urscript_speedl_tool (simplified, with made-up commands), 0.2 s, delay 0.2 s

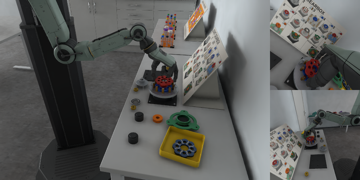R 136 498 873, 0 100 0, 98 0 -19, 54, tips 19 7 149, 19 106 150, 8 53 77, -14 51 68. Base. Camera 603, -1 54 84, 100 2 0

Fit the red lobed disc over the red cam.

speedl(in_tool([0.000, 0.000, 0.036, 0.02, -0.01, 0.00]), a=5)
rq_move(169)
set_thumb([0.000, 0.000, 0.000])
set_index([0.000, 0.000, 0.000])
set_middle([0.000, 0.000, 0.000])
set_ring([0.000, 0.000, 0.000])
set_base([0.000, 0.000, 0.00])
